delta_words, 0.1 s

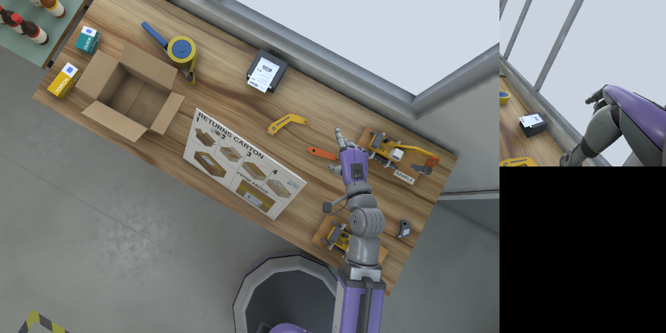R 240 1021 157, -21 83 51, 5 -51 86, 65, tips 15 -10 122, 15 103 118, 6 36 87, -8 31 78, -18 32 70. Base. Camera 1416, 1 99 10, 100 -1 0

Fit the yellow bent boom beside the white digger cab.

R down 10 close 1t500500500i500500501m500500500r500500500l500500500
